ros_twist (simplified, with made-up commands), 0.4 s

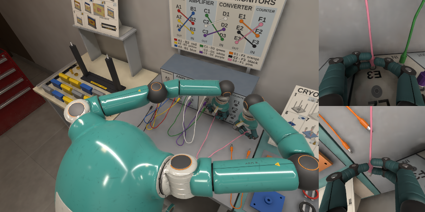R 501 -340 62, 10 -4 -99, 44 90 1, 3, tips 0 -14 131, 12 6 131, -12 6 132. L 547 -179 50, 12 11 -99, 7 99 12, 3, tips 0 12 130, 12 -8 130, -12 -9 131. Base. Camera -116 -351 868, 52 43 -74, 55 -83 -10

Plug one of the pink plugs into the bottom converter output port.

right_twist: {linear: {x: 0.000, y: 0.000, z: 0.000}, angular: {x: 0.00, y: 0.00, z: 0.00}}
right_gripper: {position: 0.000}
right_thumb: {thumb_x: 0.000, thumb_y: 0.000, thumb_z: 0.000}
right_index: {index_x: 0.000, index_y: 0.000, index_z: 0.000}
right_middle: {middle_x: 0.000, middle_y: 0.000, middle_z: 0.000}
left_twist: {linear: {x: -0.016, y: 0.000, z: 0.002}, angular: {x: 0.00, y: 0.00, z: 0.00}}
left_gripper: {position: 0.016}
left_thumb: {thumb_x: 0.000, thumb_y: 0.049, thumb_z: 0.022}
left_index: {index_x: 0.000, index_y: -0.048, index_z: 0.015}
left_middle: {middle_x: 0.000, middle_y: -0.048, middle_z: 0.017}
cmd_vel: {linear: {x: 0.001, y: 0.000}, angular: {z: 0.000}}
